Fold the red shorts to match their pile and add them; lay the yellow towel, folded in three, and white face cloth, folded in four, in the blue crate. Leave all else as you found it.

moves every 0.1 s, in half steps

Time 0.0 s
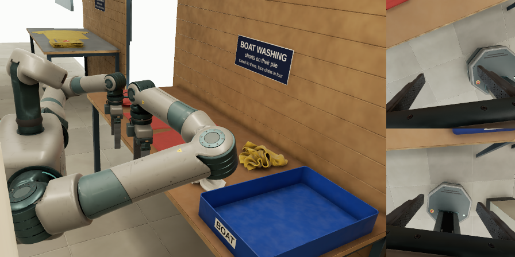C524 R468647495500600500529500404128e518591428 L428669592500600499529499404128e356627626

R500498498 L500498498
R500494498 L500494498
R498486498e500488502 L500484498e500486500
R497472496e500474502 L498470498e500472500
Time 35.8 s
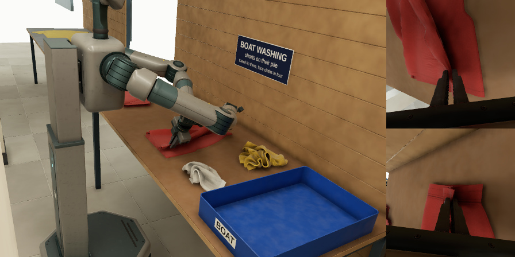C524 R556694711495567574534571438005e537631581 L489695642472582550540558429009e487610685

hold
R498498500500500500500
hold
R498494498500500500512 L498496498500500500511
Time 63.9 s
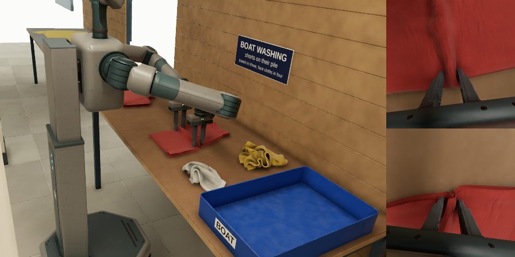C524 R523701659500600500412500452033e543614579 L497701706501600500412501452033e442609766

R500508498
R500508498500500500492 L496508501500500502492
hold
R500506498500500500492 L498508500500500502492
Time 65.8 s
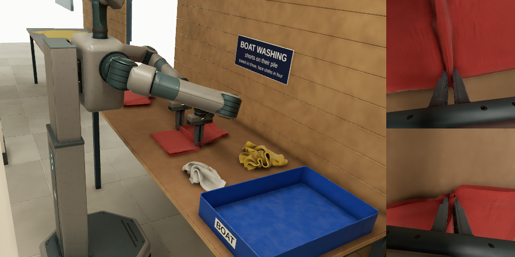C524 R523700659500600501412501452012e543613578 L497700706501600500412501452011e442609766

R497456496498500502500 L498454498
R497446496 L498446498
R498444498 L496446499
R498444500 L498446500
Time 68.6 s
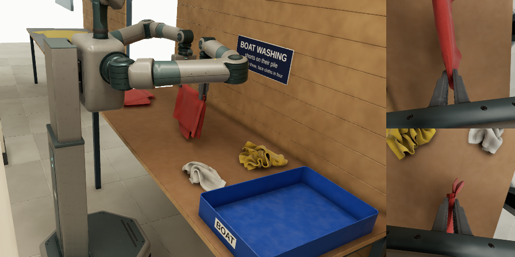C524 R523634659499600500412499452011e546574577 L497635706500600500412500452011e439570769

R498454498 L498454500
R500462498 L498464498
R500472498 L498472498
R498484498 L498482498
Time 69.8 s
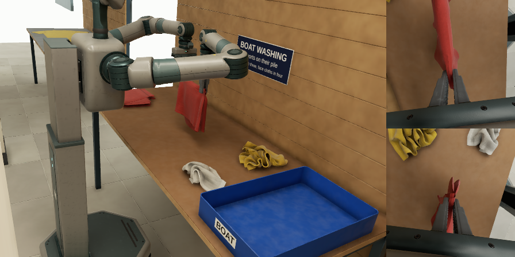C524 R524627658499600500412499452011e545570577 L497627706500600500413500452011e439566768

hold
hold
B500502500
B499507500
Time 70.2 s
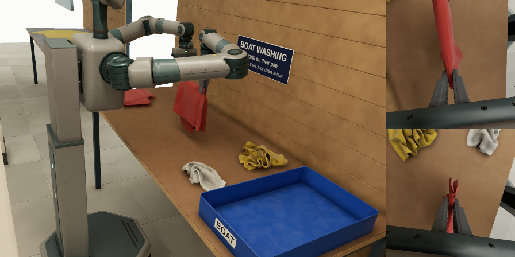C524 R524627658499600500412499452011e545570577 L497627706500600500413500452011e439566768

B498514500
B497521500
B497527500
B496533500
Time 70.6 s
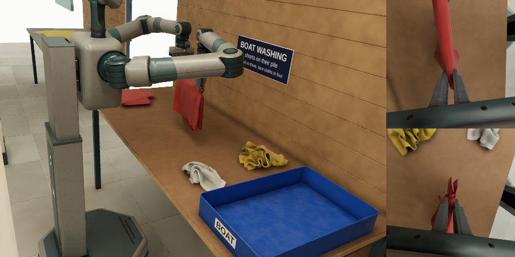C524 R519627665499600500412499452011e540570584 L492627713500600500413500452011e434566775

B495538500
B495543500
B494548500
B493553500
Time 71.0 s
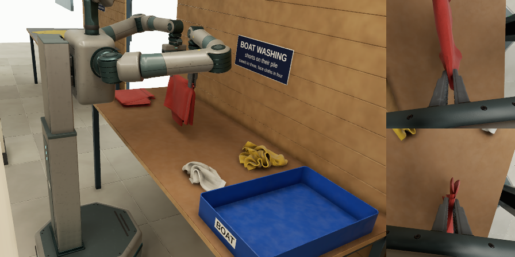C524 R508627680499600500412499452011e529570599 L481627728500600500413500452011e423566790

B493557500
B493561501
B492564501
B491567500
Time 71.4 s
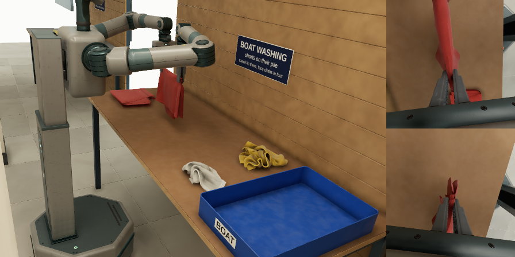C524 R492627702499600500412499452011e513570621 L465627750500600500413500451011e407566812

B491569500
B491570500
B491571500
B491572500
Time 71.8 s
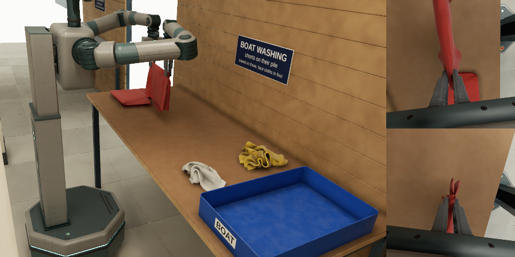C524 R474627727499600500412499452011e495570646 L447627775500600500413500451011e389566837

B491572501
B492571501
B492570500
B491568500
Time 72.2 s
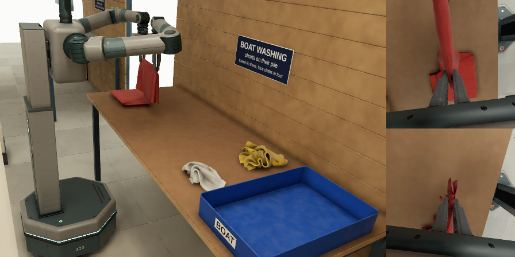C524 R455627754499600500412499452011e477570672 L428627801500600500413500451011e370566863

B491565500
B492562500
B493560500
B493556501
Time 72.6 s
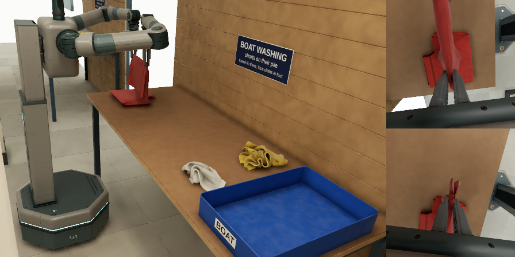C524 R438627776499600500412499452011e460570695 L412627824500600500413500451011e354566885

B494551501
B494546500
B495542500
B495536500
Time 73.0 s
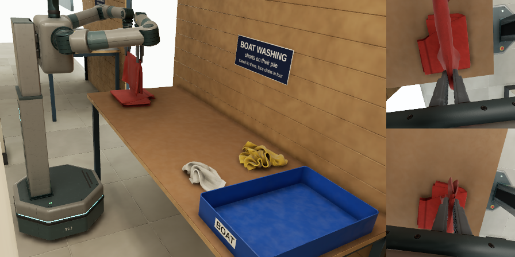C524 R426627794499600500412499452011e448570712 L399627841500600500413500451011e341566903

B496530500
B497524500
B498519500
B499512500
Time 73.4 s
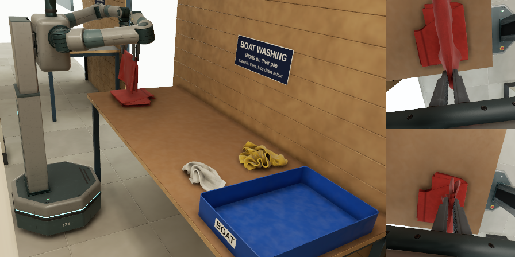C524 R419627803499600500412499452011e441570721 L393627851500600500413500451011e335566912

B499506500
hold
hold
hold
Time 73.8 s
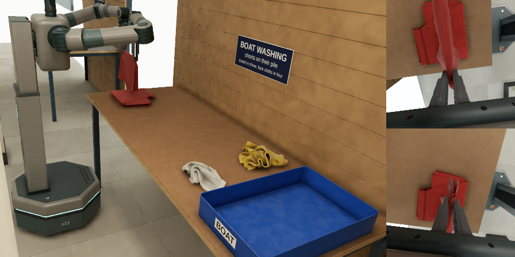C524 R419627804499600500412499452011e440570722 L392627851500600500413500451011e334566913

hold
hold
hold
L498498498
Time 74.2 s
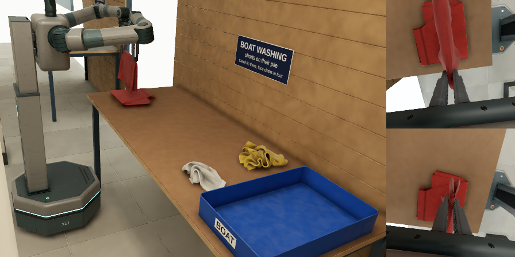C524 R419627804499600500412499452011e440570722 L392627851500600500413500451011e334566913

hold
hold
hold
hold
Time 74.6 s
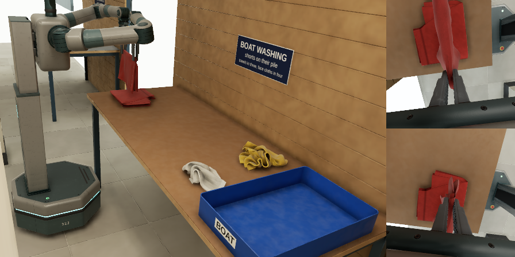C524 R419627804499600500412499452011e440570722 L392627851500600500413500451011e334566913

R507498505 L507498507
R519498513 L519498513
R534498522 L533498523
R544498529 L542498529
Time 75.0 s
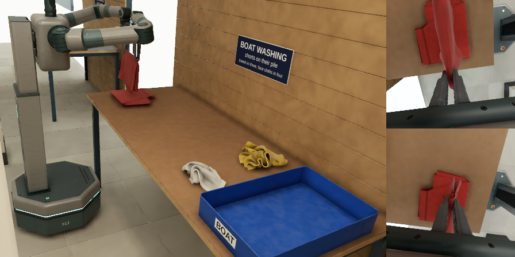C524 R422627806499600500412499452011e440571724 L395627853499600500413500451011e335567912

R548498532 L546498532
R550498532 L548498532
R550498532 L548498532
R550500532502500498500 L548498532
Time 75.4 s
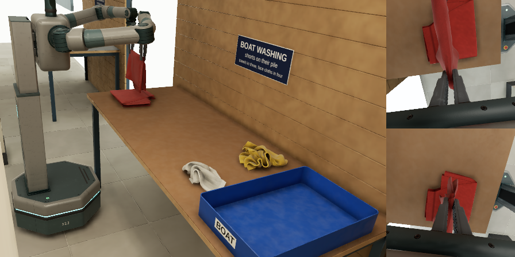C524 R431627812499600500412499452011e440572728 L404627859499600500413499451011e337568911

R550500532 L548498532
R550500530 L550498532e521500484
R550498530 L550498530
R550500530501500496500 L550500530502502498500
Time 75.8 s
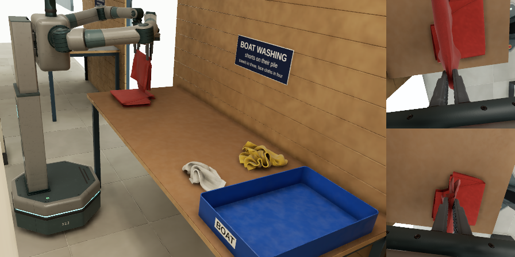C524 R441627818499600500412499452011e440572733 L414627865499600500413499451011e341568908

R550504530 L550504530501502496500
R548508530501500494500 L548508530503500495500
R545512526 L546512528503500495500
R541512523503500495500 L541514525503500495500
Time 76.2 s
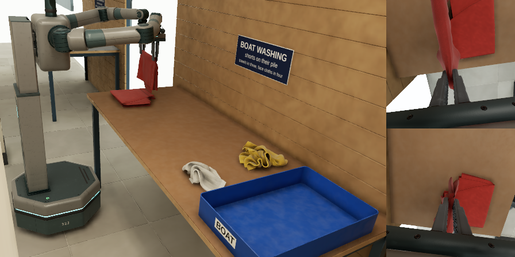C524 R450629823501600500412501452011e439573739 L423629871501600501412501452011e345570906

R534512518503500495500 L532512519
R524508512 L523508512501500496500
R513504506 L511504506
hold
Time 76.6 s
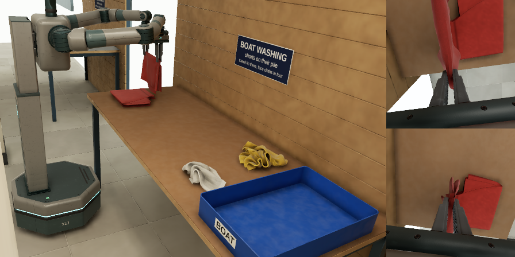C524 R455631826503600502412503452011e439574741 L428632873503600501412503452011e347572904

hold
R498498498
hold
hold
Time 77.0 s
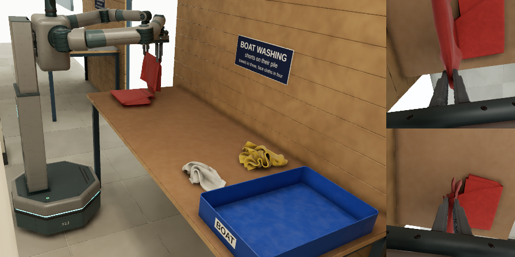C524 R455631826503600502412504452011e439574741 L428632874503600501412504452011e347572904

R495506497502500498500 L495504497502500500500
R491516494501500496500 L491514494504500497500
R484530489503500493500 L486528490503500493500
R479538485505500493500 L481536487504500491500e486516515
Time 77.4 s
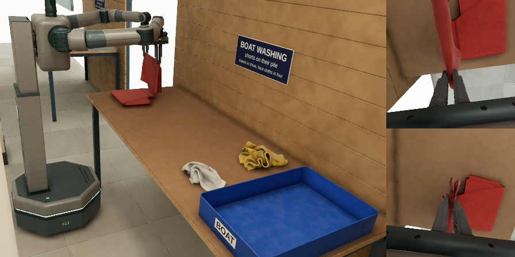C524 R454634826505600503413506452011e439576740 L427634873505600503412506452011e346573905

R477542484506500491500 L477540488504500491500
R475542484504500491500 L475540484504500491500
R472542483505500493500 L472540483505500493500
R472540483505500493500e504516479 L471542483505500493500
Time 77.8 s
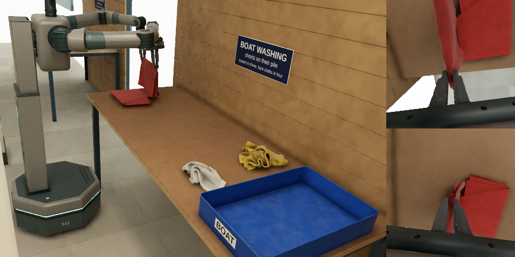C524 R450642823511599506413512452011e441580734 L423642870511599506413512452011e342576909

R472540483505500493500e504516477 L471540483505500493500
R470538481503500493500e503520483 L468538481503500493500
R466538480503500493500e503526483 L468538479503500493500
R466538480503500493500e503522481 L466538480503500493500
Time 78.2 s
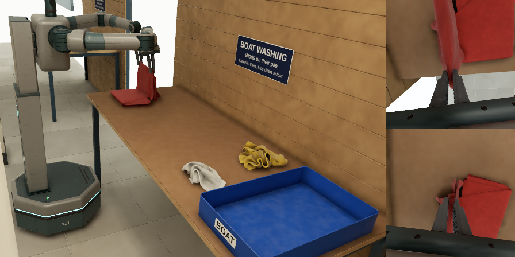C524 R445650820515598508414517452011e441583729 L418650867515599509414517452011e339580912

R466538480505500493500e503524481 L466538480503500493500
R466536480505500493500 L466536480505500493500
R466536478505500493500 L466534478505500493500
R466536478503500493500 L464536478505500493500
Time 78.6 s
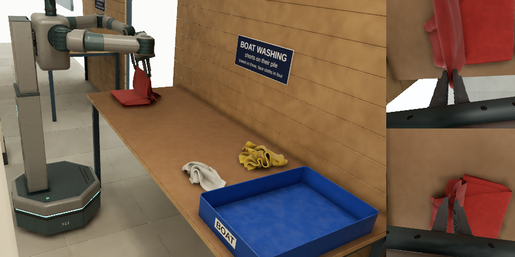C524 R439657817520597511415523453011e442587725 L412657864519597511415522453011e337583914

R464536478503500493500 L464536478503500491500
R464534480503500493500 L464536480503500491500
R464534480505500493500 L464536480503500493500
R464536478505500493500 L464534478505500493500
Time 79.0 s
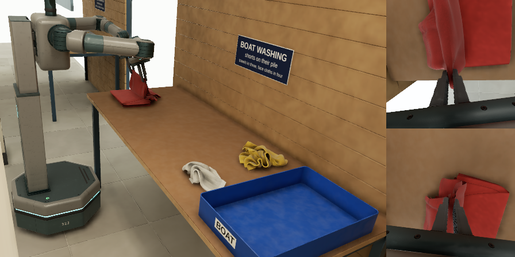C524 R433664813524596513416527454011e442592723 L406664860524596513416528453011e335588915

R464534478504500491500 L464534478505500493500
R466534478504500491500 L464534478504500491500
R466534480504500491500 L464534480504500491500
R464534480504500491500 L464534480504500491500
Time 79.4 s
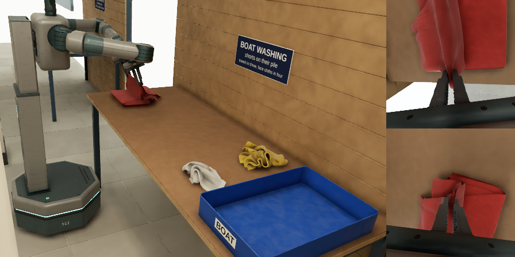C524 R427670809529594516418534454011e441597721 L400670857529594516418533454011e334593915

R464534480504500491500 L466534480504500491500e503526495
R464534478504500491500e498532498 L466534478506500491500
R466534478504500491500e496528503 L464532478506500491500
R464532478506500489500 L464530478506500491500
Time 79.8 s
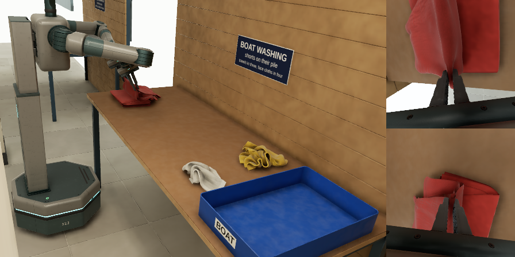C524 R421677806535592519420540456011e441603721 L394677853535592520420540456011e334598915

R464532478506500489500 L464532478504500491500
R462532478506500489500 L464532478504500491500
R464530480504502491500 L464532478504500491500
R464530478504502491500 L462530478506500491500
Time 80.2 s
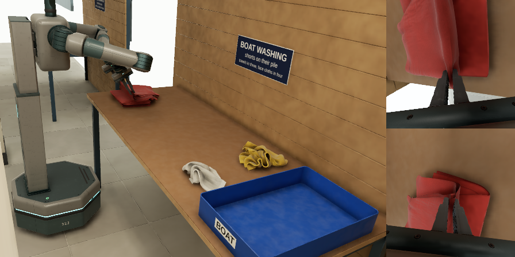C524 R414683802541589523422546457011e439610722 L388683849540589522422546457010e335606913

R464530478506500489500 L462530478508500488500
R462530478506500487500 L460528479508500488500
R462526480508500486500 L464524478508500486500
R466520482506500489500 L466522482506500489500
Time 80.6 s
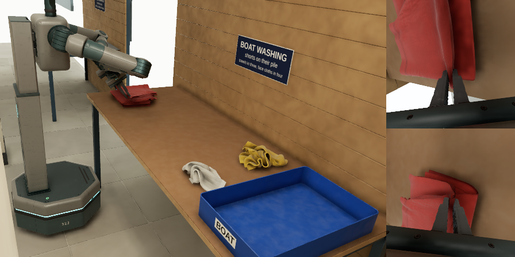C524 R408689799547584526426554459011e437619724 L381688846547584526426554459010e336615910

R471516483506500491500 L471518485504500491500
R477512488505500493500 L477512488505500493500
R486508492 L486506490
R493502495500500498500
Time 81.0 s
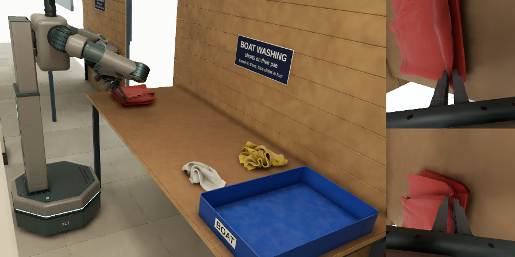C524 R404691797551581529429559461011e435625725 L377691844551581529429559461010e336622907

L496500499500500500500
hold
hold
R498500498500500500513 L498498498500500500514
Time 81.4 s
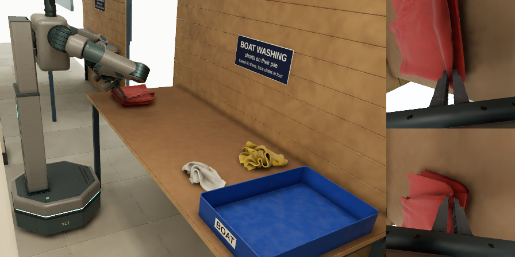C524 R404691796552581528429559461011e435625726 L377691844551581529429559461010e336622907

hold
hold
hold
hold
hold
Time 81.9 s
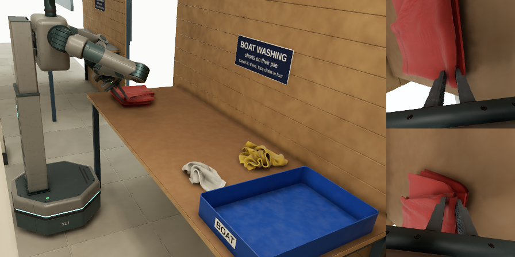C524 R404692796551581528429559461024e435625726 L377691844551581529429559461024e336622907

R498496498500500500505 L498500498498500500506
R493490495499500504500e503486504 L493494495497500505500
R486484492496500509505 L486486492495502507511
R484474491492500514500 L482476491492502514500
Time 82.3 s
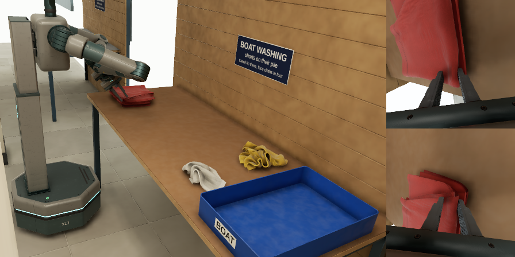C524 R403690796549583527427556460034e436624726 L376690843549583527427556460035e336621908

R484468491489500516504 L482468491491500516503
R486464492489500518500 L487464494489500520500e501446516
R491462496487500521500 L493462495489500520503
R498462498488500523500 L500460498487500521500
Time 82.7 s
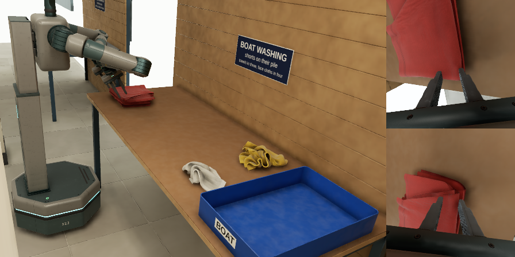C524 R401684794539590521421544456038e438617725 L374684842539590521421544457041e337613910

R500460500488500523505 L502460500487500521503
R502458502489500520500 L502458502488500523500
R502458502489500520503 L502458502488500523503
R505456503489500520500 L504456501489500520500
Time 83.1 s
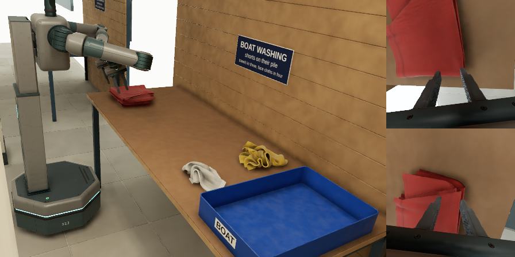C524 R401676795526595514416530454046e440608723 L375676842526596514416529454047e335603913

R507456503489500520503 L505456503489500518503
R509454506491500518500 L509454506491500516500
R514452508491500516504 L514452508491500516503
R521450513492500514500 L523452512493500516500
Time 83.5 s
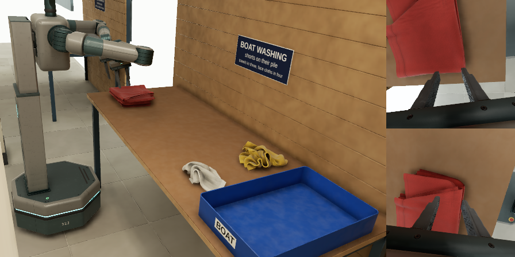C524 R404668796515598508414517452053e441600721 L377668844515598508414518453053e334595915

R527450515492500514503 L527450515492500514503
R532450519492500514500e502458502 L533448516492500514500
R536448520492500514500 L536446520492500514503
R538448522492500514500 L538448522492500514500
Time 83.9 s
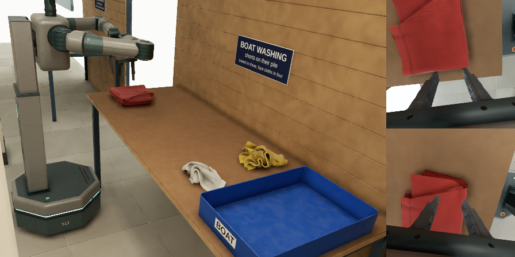C524 R410659800507600503413507452056e442592721 L383659847506600503412507452059e333588916

R536452520494500513504 L536454520494500511500
R531460517496500509500 L529462517494500509500
R523470512495500507500 L523470512495500507500
R514482508 L514480508
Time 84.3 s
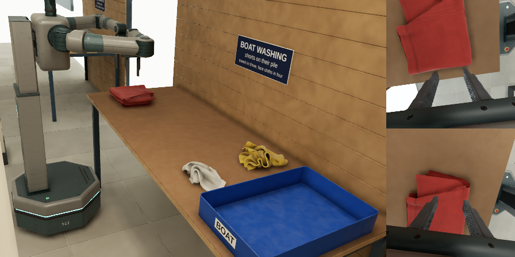C524 R416653803500600500412500452060e442588722 L389653850500600499412500452059e334584916

R505490503
hold
R498498498
hold
hold
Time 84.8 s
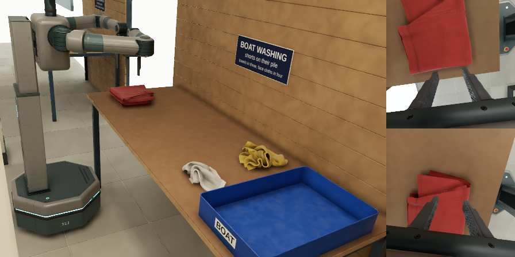C524 R416652803500600500412500452060e442588722 L389652850500600499412500452059e334584915

B500498500
B501494500
B502488500
B503483500
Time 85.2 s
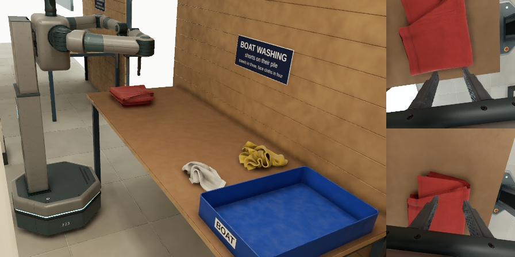C524 R417652801500600500412500452060e443588720 L390652849500600499412500452059e336584913

B504479500
B505474500
B506470500
B507466500
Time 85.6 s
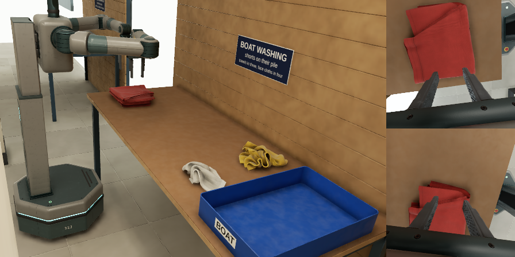C524 R425652793500600500412500452060e451588712 L398652840500600499412500452059e343584905

B507461500
B508457500
B509453500
B509450500
